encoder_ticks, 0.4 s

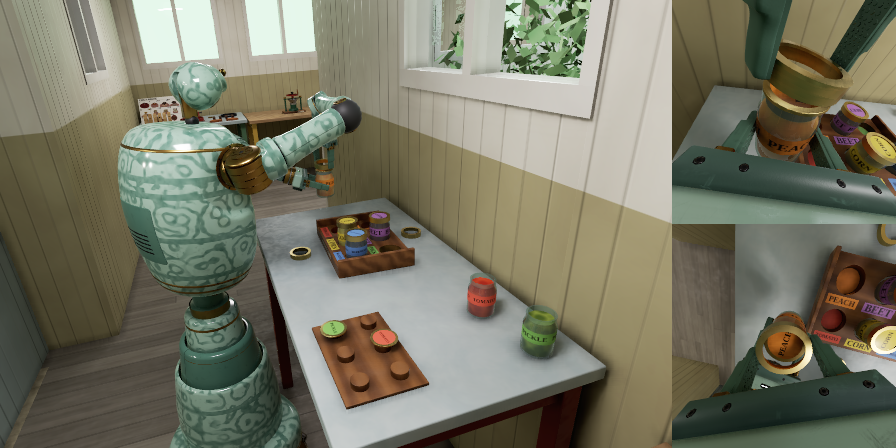R joints 115 20 -101 86 -103 97 -138, 517 -56 255, 8 9 -99, -13 -99 -10, 70. L joints 92 25 -110 114 13 -55 -69, 517 -54 171, 70 -63 -35, -67 -74 0, 67. Torso joints 352. Base. Camera -563 -1125 662, 67 63 -40, 67 -74 -6
3361,2275,902,3022,878,3151,478,70,3098,2334,793,3348,2191,1427,1263,67,352,0,0,2048

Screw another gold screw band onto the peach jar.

3353,2276,898,3033,873,3144,490,60,3098,2335,794,3350,2189,1426,1264,55,352,0,0,2048
